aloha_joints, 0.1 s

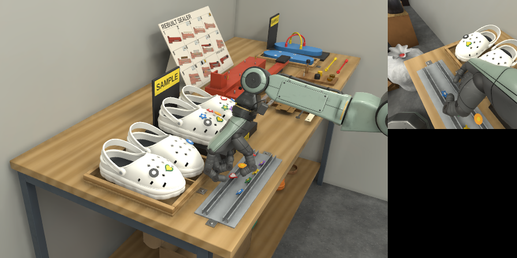R joints -9 12 86 24 -87 -22, 520 175 18, -42 6 -90, 73 61 -30, 21, tips 22 28 129, 22 84 131, 8 52 90, -13 49 79. Torso joints 772. Base. Camera 76 963 644, 52 -71 -47, -80 -60 2
[-0.152, 0.204, 1.493, 0.411, -1.520, -0.378, 0.19, 0.022, 0.028, 0.129, 0.022, 0.084, 0.131, 0.008, 0.052, 0.090, -0.013, 0.049, 0.079, 0.772, 0.000, 0.000, 0.000]

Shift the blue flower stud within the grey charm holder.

[-0.129, 0.253, 1.402, 0.490, -1.560, -0.542, 0.19, 0.023, 0.028, 0.129, 0.023, 0.084, 0.130, 0.008, 0.053, 0.089, -0.013, 0.049, 0.079, 0.771, 0.000, 0.000, 0.000]
